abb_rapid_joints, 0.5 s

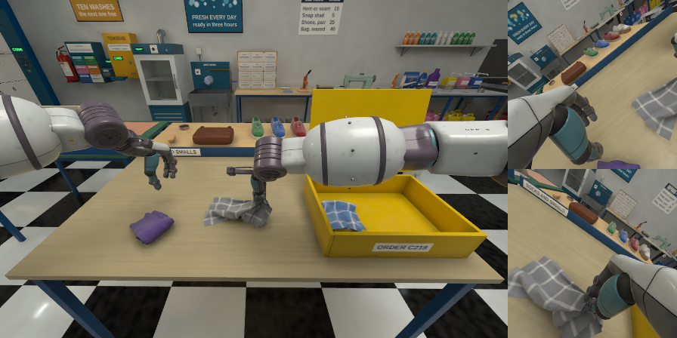R joints 130 33 -105 109 54 -70 85, 770 -20 80, 1 0 -100, 100 1 1, 0, tips 21 47 154, 34 61 155, 7 61 155. L joints 141 62 -111 108 -107 55 -137, 781 303 154, 0 1 -100, -99 17 0, 46, tips 21 -25 153, 34 -91 155, 9 -90 154. Torso joints 367. Base. Head 0 32. Camera 246 0 520, 85 0 -52, 0 -100 0
T_ROB_R: MoveAbsJ [129.7,33.4,-105.5,108.7,54.2,-70.3,84.7], vmax, fine, tool0;
T_ROB_R: g_MoveTo 0.0;
T_ROB_R: Set_thumb [21.4,47.1,153.9];
T_ROB_R: Set_index [33.6,61.2,154.6];
T_ROB_R: Set_middle [7.1,61.0,154.7];
T_ROB_L: MoveAbsJ [140.9,62.2,-110.6,107.7,-107.3,54.6,-137.1], vmax, fine, tool0;
T_ROB_L: g_MoveTo 45.8;
T_ROB_L: Set_thumb [21.3,-24.6,153.2];
T_ROB_L: Set_index [33.9,-91.2,154.9];
T_ROB_L: Set_middle [9.0,-90.5,154.3];
Set_torso [367.3];
Set_base [0.0,0.0,0.0];
Set_head [-0.1,31.5];

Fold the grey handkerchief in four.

T_ROB_R: MoveAbsJ [128.8,41.1,-107.1,110.7,52.3,-66.4,80.9], vmax, fine, tool0;
T_ROB_R: Set_thumb [24.6,74.2,143.6];
T_ROB_R: Set_index [30.1,49.4,149.3];
T_ROB_R: Set_middle [7.1,49.2,148.1];
T_ROB_L: MoveAbsJ [140.7,62.0,-110.7,107.7,-107.4,54.3,-137.2], vmax, fine, tool0;
T_ROB_L: g_MoveTo 45.9;
T_ROB_L: Set_thumb [21.5,-24.6,152.8];
T_ROB_L: Set_index [34.0,-91.1,154.9];
T_ROB_L: Set_middle [9.1,-90.8,154.1];
